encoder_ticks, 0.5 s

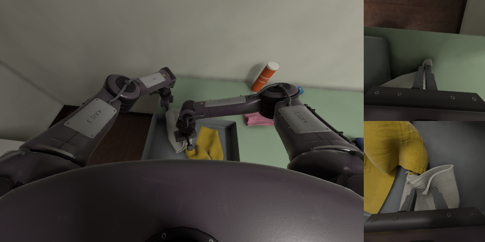R joints 70 16 -109 95 -64 -21 150, 354 -14 34, -1 4 -100, -29 96 4, 36. L joints 75 -5 -131 28 -58 26 38, 593 100 26, -5 1 -100, 99 -12 -5, 5. Torso joints 814. Base. Head 0 62. Camera 121 0 725, 47 0 -89, 0 -100 0
2842,2232,805,3128,1316,1810,3755,36,2900,1991,559,2366,1392,2347,2483,5,814,0,0,2048,2049,2753

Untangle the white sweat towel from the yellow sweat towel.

2841,2232,805,3126,1316,1811,3754,0,2899,1990,558,2364,1393,2348,2483,0,813,0,0,2048,2048,2753
